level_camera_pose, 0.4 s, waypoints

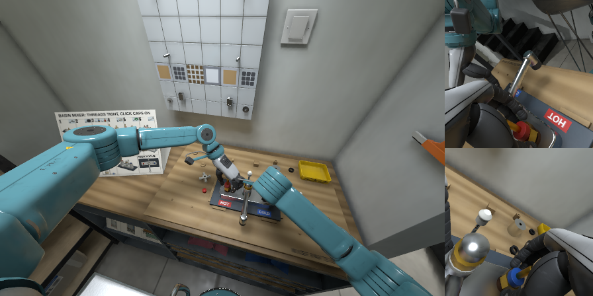R 168 494 290, -1 100 0, 63 0 78, 33, tips 16 23 124, 24 71 126, 6 71 125. L 20 493 326, 1 100 0, -85 1 52, 33, tips 15 -23 125, 24 -71 125, 6 -71 125. Base. Camera 577, 0 67 74, 100 0 0
R542623322499600500563500578033t500500500i500500500m500500500 L505623332501600500415501552033t500500500i500500500m500500500 B500500500

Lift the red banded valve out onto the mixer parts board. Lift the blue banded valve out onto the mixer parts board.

R542623323500600500562500578027t499504500i500494499m500496500 L505623332501600500414501552026t500495500i500504500m500504500
